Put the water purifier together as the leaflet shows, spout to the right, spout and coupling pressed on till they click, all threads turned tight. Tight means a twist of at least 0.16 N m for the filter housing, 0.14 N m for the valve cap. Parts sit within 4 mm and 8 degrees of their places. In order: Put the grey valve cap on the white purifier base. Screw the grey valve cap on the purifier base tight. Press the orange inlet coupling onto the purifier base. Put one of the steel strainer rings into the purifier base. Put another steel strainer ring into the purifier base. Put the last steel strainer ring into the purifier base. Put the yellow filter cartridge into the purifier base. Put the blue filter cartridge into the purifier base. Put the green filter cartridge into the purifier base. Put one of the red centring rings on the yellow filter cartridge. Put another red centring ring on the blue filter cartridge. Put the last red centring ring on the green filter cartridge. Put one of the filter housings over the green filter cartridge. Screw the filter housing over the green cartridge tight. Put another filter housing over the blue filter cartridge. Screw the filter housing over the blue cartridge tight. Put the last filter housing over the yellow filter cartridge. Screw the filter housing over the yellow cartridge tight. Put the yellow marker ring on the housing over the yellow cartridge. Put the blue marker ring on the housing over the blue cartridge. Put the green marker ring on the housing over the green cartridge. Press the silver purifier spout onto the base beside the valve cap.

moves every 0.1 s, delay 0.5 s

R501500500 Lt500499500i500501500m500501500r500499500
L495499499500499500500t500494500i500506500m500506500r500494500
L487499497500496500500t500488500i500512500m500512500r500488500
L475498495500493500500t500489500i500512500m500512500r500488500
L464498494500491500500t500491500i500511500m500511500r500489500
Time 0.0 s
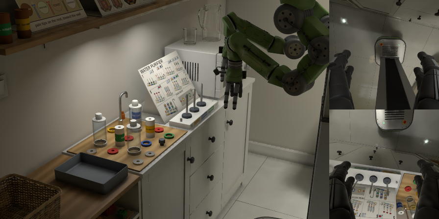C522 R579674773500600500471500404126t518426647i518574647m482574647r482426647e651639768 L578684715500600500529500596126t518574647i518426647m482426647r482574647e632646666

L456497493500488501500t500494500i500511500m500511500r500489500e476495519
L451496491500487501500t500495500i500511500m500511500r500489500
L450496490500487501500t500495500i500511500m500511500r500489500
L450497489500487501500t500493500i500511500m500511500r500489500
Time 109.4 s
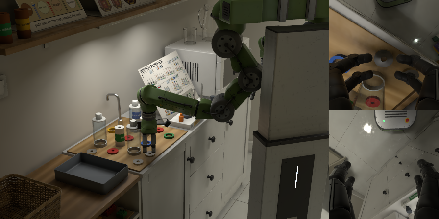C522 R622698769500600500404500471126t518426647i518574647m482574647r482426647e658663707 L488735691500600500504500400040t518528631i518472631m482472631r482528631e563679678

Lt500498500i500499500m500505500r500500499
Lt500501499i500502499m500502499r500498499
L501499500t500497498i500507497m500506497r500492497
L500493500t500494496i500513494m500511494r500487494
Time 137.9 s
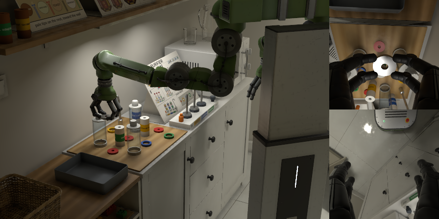C522 R622698769500600500404500471126t518426647i518574647m482574647r482426647e658663707 L445696701499600500411499545026t519522630i518480631m482481630r482521631e522646687

L535502544501502499500
L535505543
L536507542501501499500
L536507542500502499500
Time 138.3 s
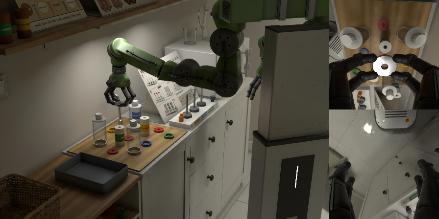C522 R622698769500600500404500471126t518426647i518574647m482574647r482426647e658663707 L458690720499600499411499546026t519522630i518480631m482481630r482521631e529645693

L536507541
L536507541501502500500
L536507541501502500500
L537505540501502500500
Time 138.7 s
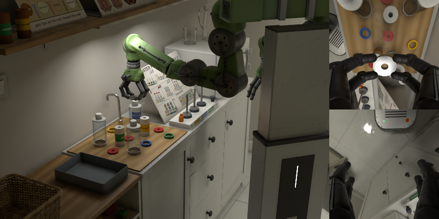C522 R622698769500600500404500471126t518426647i518574647m482574647r482426647e658663707 L474692742499600500412500548026t519522630i518480631m482481630r482521631e535648698

L538504540501502500500
L538503540501502499500
L538503539501502499500
L538503539501502500500
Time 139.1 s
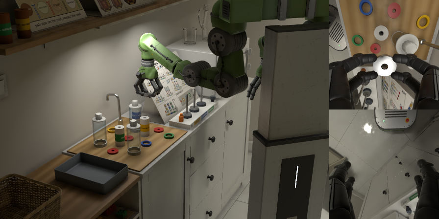C522 R622698769500600500404500471126t518426647i518574647m482574647r482426647e658663707 L487695758499600499414500551026t519522630i518480631m482481630r482521631e540651705

L539502539501502500500
L539501538501502500500
L540501538501502500500
L540502538501502499500
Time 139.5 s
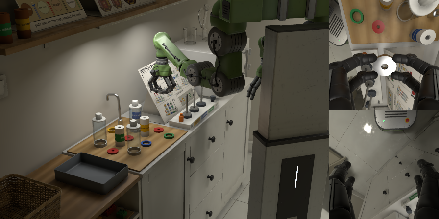C522 R622698769500600500404500471126t518426647i518574647m482574647r482426647e658663707 L505697778500600499415500553026t519522630i518480631m482481630r482521631e543653714

L540501537501503499500
L540501537
L540501537502502500500
L538501535502503500500
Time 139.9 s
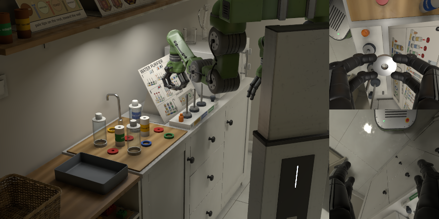C522 R622698769500600500404500471126t518426647i518574647m482574647r482426647e658663707 L522699795499600499417500556026t519522630i518480631m482481630r482521631e547652725

L535501532
L527500525501501500500
L517499516501501500500
L508499507
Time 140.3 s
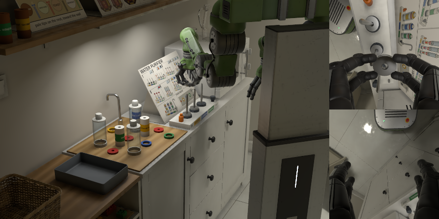C522 R622698769500600500404500471126t518426647i518574647m482574647r482426647e658663707 L539700812500600499419501558026t519522630i518480631m482481630r482521631e553649738

Lm501511495
L499499499
hold
hold
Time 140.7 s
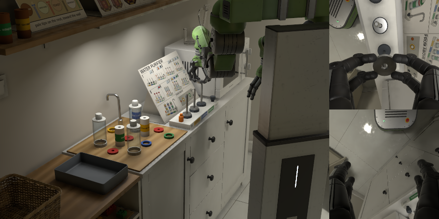C522 R622698769500600500404500471126t518426647i518574647m482574647r482426647e658663707 L551700824499600499420500560026t519522630i518480631m482481630r482521631e558643748

L499506499
L499512498
L499513498501500499500
L499514498
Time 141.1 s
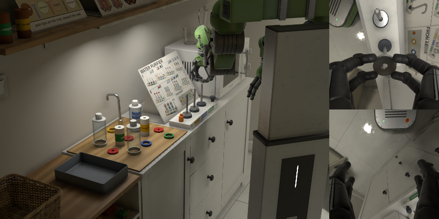C522 R622698769500600500404500471126t518426647i518574647m482574647r482426647e658663707 L551700824499600499420500561026t519522630i518480631m482481630r482521631e558643748

L499521498
L500528499
L500534499
L500535499
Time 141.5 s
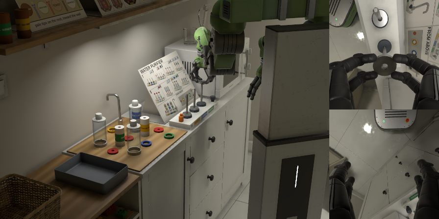C522 R622698769500600500404500471126t518426647i518574647m482574647r482426647e658663707 L551704825500600500420500561026t519522630i518480631m482481630r482521631e558645747

L500528499
L500518499
L500508499
L500502499
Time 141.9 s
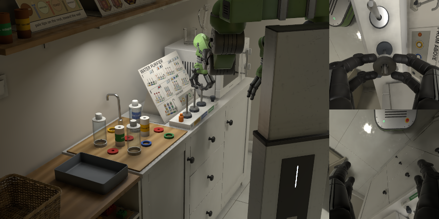C522 R622698769500600500404500471126t518426647i518574647m482574647r482426647e658663707 L551716824500600500421500561026t519522630i518480631m482481630r482521631e558649748

hold
hold
Lt499495498i501510496m501508497r501489495
Lt500498499i500504499m500503499r500496499
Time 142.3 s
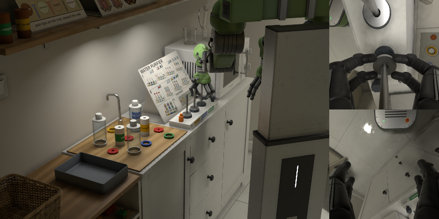C522 R622698769500600500404500471126t518426647i518574647m482574647r482426647e658663707 L551725824500600500420500561026t519522630i518479631m482480630r482521631e558651748

Lt500501500i500499500m500499500r500501500
Lt500501500i500499500r500502500
Lt500503500i500498500m500498500r500503500
Lt500503500i500497500m500497500r500503500
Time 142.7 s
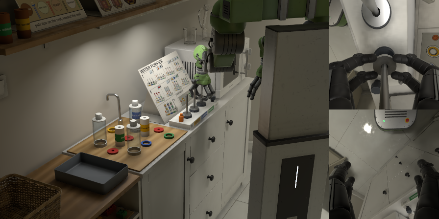C522 R622698769500600500404500471126t518426647i518574647m482574647r482426647e658663707 L551725825500600500420500561026t519522630i518479631m482480630r482521631e557651748

Lt500506500i500494500m500493500r500506500
Lt500504500i500494500m500493500
hold
hold
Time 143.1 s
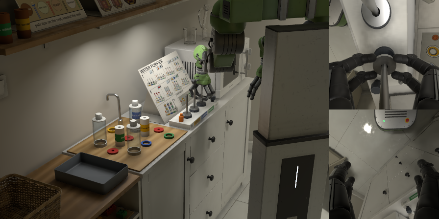C522 R622698769500600500404500471126t518426647i518574647m482574647r482426647e658663707 L551725825500600500421500561030t519524630i518478631m482479630r482523631e557651748

hold
hold
hold
hold
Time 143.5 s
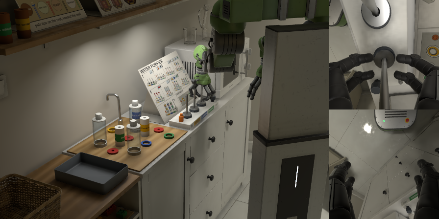C522 R622698769500600500404500471126t518426647i518574647m482574647r482426647e658663707 L551725825500600500421500561041t519529630i518472631m482472631r482529631e557651748

R500497499e499497501 L500497498e500494502
R500491499e499491501 L500491498e500488502
R500482499e499484501 L500482499e500483501
R500476498e499478501 L500476499e500481501
R500476498e499477501 L500475498e500479501
R500478499e499478502 L500477497e500478501
R500480499e499480502 L500479498e500477502
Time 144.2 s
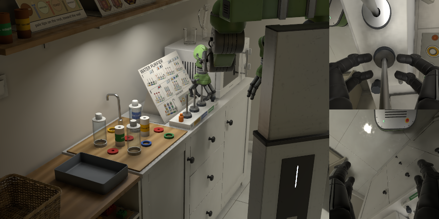C522 R622696769500600500404500471126t518426647i518574647m482574647r482426647e658661707 L551724824500600500421500561041t519528630i518471631m482472631r482529631e557649748

R500486499e499486501 L500486499e500478503
Le500487502
hold
hold
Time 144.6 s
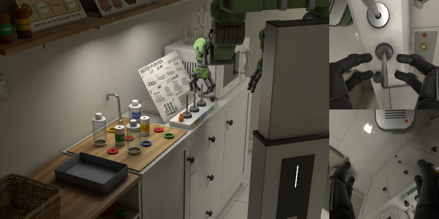C522 R622686769500600500404500471126t518426647i518574647m482574647r482426647e658652707 L551714824500600500420500561041t519528630i518471631m482472631r482529631e558640748

hold
hold
L496490493500498501500
R500499499 L491482487500494501500i500501499r500499499
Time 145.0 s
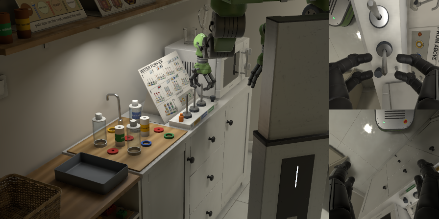C522 R622683769500600500404500471126t518426647i518574647m482574647r482426647e658648707 L551711824500600500421500561041t519528630i518471631m482472631r482529631e557635748

L484475476500490500500
L477473467499487499500
L472479458499486500500e489519467
L470487454499485500500e490522466
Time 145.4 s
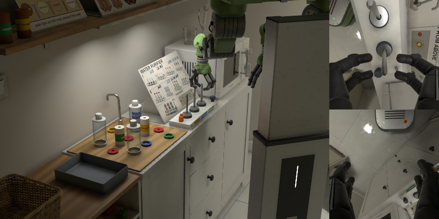C522 R622683769500600500404500471126t518426647i518574647m482574647r482426647e658648707 L549708823499600500419499559041t519528630i518471631m482471631r482529631e557636747

L469495452499485500500e490520466
L468499452499486500500
L467501452498486500500
L466501453498485500500
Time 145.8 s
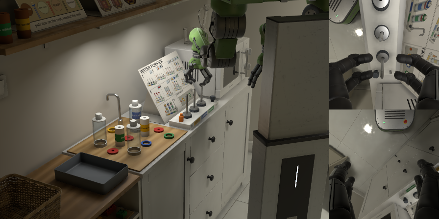C522 R622683769500600500404500471126t518426647i518574647m482574647r482426647e658648707 L541699811500600501411499545040t519528630i518472630m482471631r482528630e554644734

L465501455499485500500
L464500455499485500500
L464500455499485500500
L464500454498485500500
